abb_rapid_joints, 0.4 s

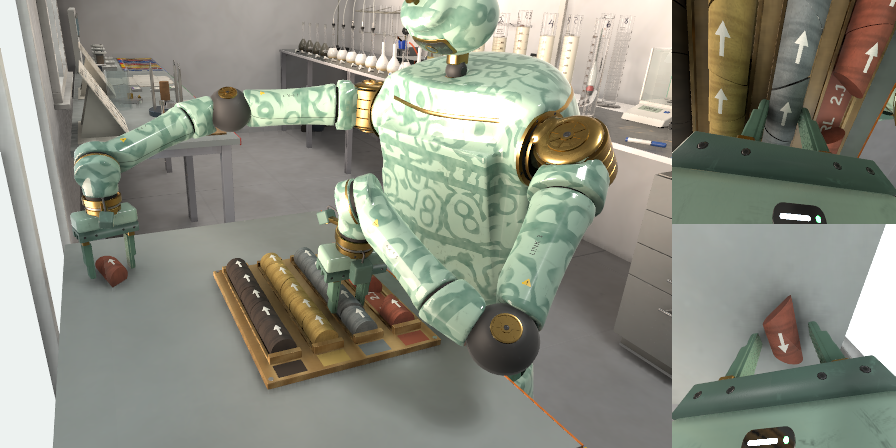R joints 107 31 -118 44 -94 86 -109, 675 -362 23, 1 0 -100, 100 6 1, 66. L joints 64 20 -65 124 112 -133 -144, 373 21 34, -4 -19 -98, -98 22 0, 41. Torso joints 197. Base. Camera 875 671 526, -54 -75 -39, -81 58 2
T_ROB_R: MoveAbsJ [106.7,31.0,-117.8,44.2,-94.2,85.7,-108.8], vmax, fine, tool0;
T_ROB_R: g_MoveTo 65.9;
T_ROB_L: MoveAbsJ [63.9,20.2,-64.9,124.3,111.9,-132.9,-144.3], vmax, fine, tool0;
T_ROB_L: g_MoveTo 41.0;
Set_torso [197.2];
Set_base [0.0,0.0,0.0];

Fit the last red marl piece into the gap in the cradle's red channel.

T_ROB_R: MoveAbsJ [106.1,30.8,-117.7,43.6,-94.1,85.4,-109.0], vmax, fine, tool0;
T_ROB_R: g_MoveTo 32.9;
T_ROB_L: MoveAbsJ [63.1,20.2,-65.0,124.3,110.7,-132.8,-144.8], vmax, fine, tool0;
T_ROB_L: g_MoveTo 56.0;
